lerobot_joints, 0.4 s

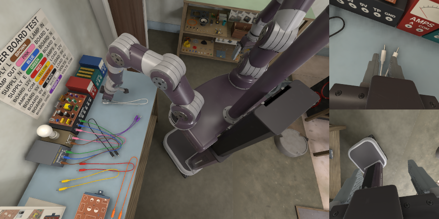R joints 52 -5 16 141 0 28 -31, 189 -353 225, 0 0 -100, -35 -94 0, 94. L joints 25 36 39 85 63 -15 -38, 470 441 62, 29 40 -87, 81 -59 0, 23. Torso joints 760. Base. Camera -104 428 872, 35 -27 -90, -56 -83 4
{"right_j1.pos": 51.9, "right_j2.pos": -5.2, "right_j3.pos": 16.1, "right_j4.pos": 140.8, "right_j5.pos": -0.3, "right_j6.pos": 28.3, "right_j7.pos": -31.3, "right_grip.pos": 100, "left_j1.pos": 25.5, "left_j2.pos": 36.0, "left_j3.pos": 38.8, "left_j4.pos": 85.4, "left_j5.pos": 63.5, "left_j6.pos": -15.1, "left_j7.pos": -37.7, "left_grip.pos": 24, "t1.pos": 759.9, "forward.pos": 0.0, "left.pos": 0.0, "turn_left.pos": 0.0}

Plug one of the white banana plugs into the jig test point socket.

{"right_j1.pos": 51.9, "right_j2.pos": -5.2, "right_j3.pos": 16.1, "right_j4.pos": 140.8, "right_j5.pos": -0.3, "right_j6.pos": 28.3, "right_j7.pos": -31.3, "right_grip.pos": 100, "left_j1.pos": 25.5, "left_j2.pos": 37.2, "left_j3.pos": 38.0, "left_j4.pos": 85.0, "left_j5.pos": 64.3, "left_j6.pos": -15.2, "left_j7.pos": -38.2, "left_grip.pos": 21, "t1.pos": 759.9, "forward.pos": 0.0, "left.pos": -0.1, "turn_left.pos": 0.0}
